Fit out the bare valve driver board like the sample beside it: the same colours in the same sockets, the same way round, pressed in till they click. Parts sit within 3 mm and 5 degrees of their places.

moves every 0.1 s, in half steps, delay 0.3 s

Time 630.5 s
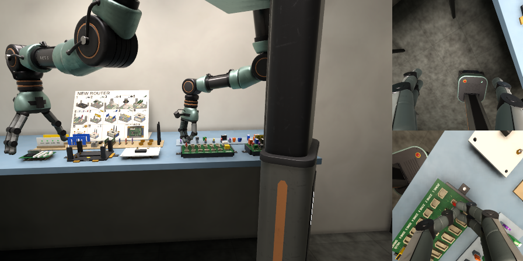C513 R491569508489599501430492571000t500496644i512505646m488505646e565492470 L387546418500600500548500588126t500575645i512426647m488426647e456484380

R504510498t500507497i500495498m500494498
R507512498i500494497m500494497
R507514498
Rt500507496
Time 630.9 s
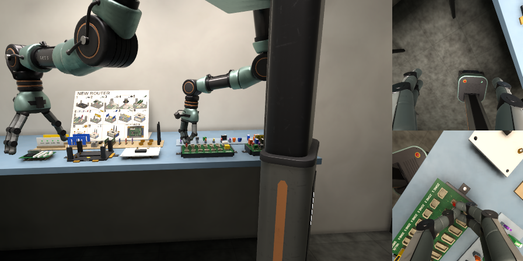C513 R491570508489599501430491571000t500497644i512505646m488505646e565492470 L387546418500600500548500588126t500575645i512426647m488426647e456483380

hold
hold
hold
hold
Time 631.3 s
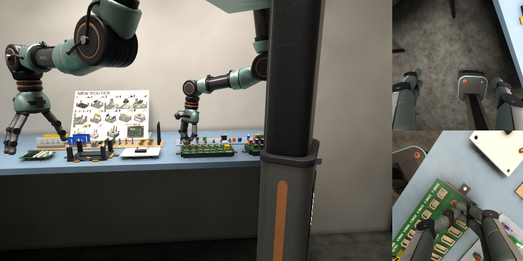C513 R491571508488599501430491571000t500497643i512505645m488504645e565492470 L387546418500600500548500588126t500575645i512426647m488426647e456483380

R507510498
R508512496
R508516496
R508522496
R510524497
R510526497
R508522496
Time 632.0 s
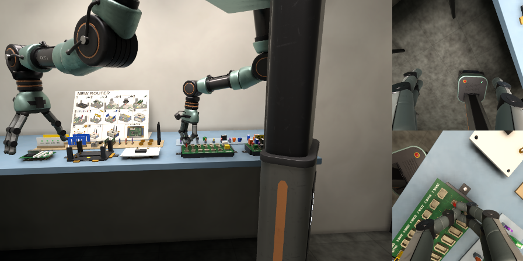C513 R491571508488599501430490571000t500498643i512505645m488504645e565492470 L387546418500600500548500588126t500575645i512426647m488426647e456483380

R510526497
R510528497
R510530497
R510530497
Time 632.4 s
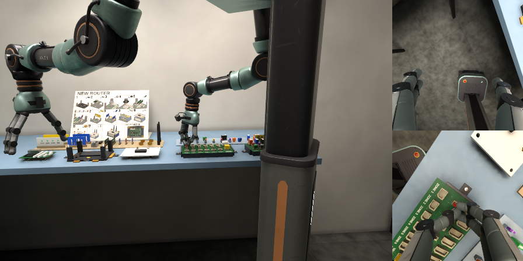C513 R491572508488599502430490571000t500498643i512506645m488504645e565492470 L387546418500600500548500588126t500575645i512426647m488426647e456483380

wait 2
R508520499
R506510499
R504500498
R503494500t500505499i500494499m500496499
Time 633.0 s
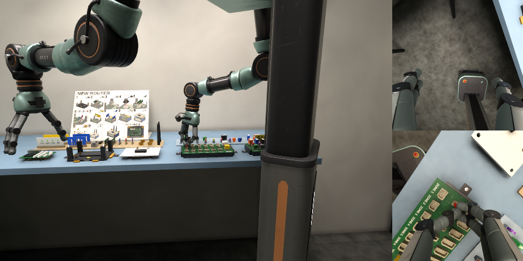C513 R491573508487599502430490571000t500498642i512506644m488504645e565492470 L387546417500600500548500588126t500575645i512426647m488426647e456483380

R502490497t500502499i500499499m500499499
R502484497t500500499i500502499m500501500
R502476497t500498499i500503499m500502500
R502470501t500494500i500506500m500505500
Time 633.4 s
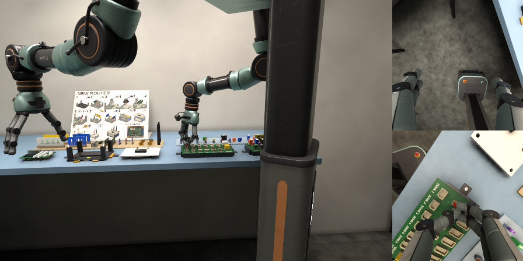C513 R491572508489599501430491571000t500498643i512505645m488505646e565492470 L386546418500600500548500588126t500575645i512426647m488426647e456484380

R498476513t500492501i500505501m500506500
R493484530500498500500t500492502i500504502m500506501
R486492562500494500500t500494502i500503502
R477496593500490500500t500496502
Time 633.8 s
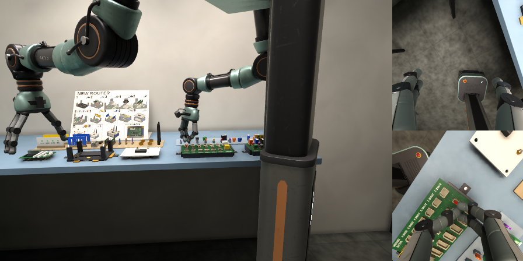C513 R492567508489599501430491571000t500494643i512509645m488508645e566491471 L387546418500600500548500588126t500575645i512426647m488426647e456484380

R471498614500488500500
R472502619499486502500
R475514612500486503500t500499500
R478524599502488501500
